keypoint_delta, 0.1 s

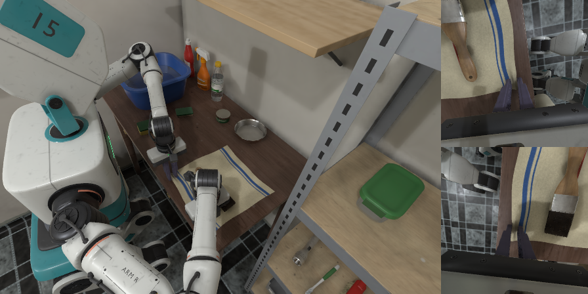R -9 756 344, 0 100 0, 81 -1 58, 16. L -158 756 543, 1 100 0, -82 1 -58, 16. Base. Camera 769, 3 73 68, 100 -5 0

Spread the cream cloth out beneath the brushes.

R502502501506500504494500496 L503502502504500503494500496 B500500500
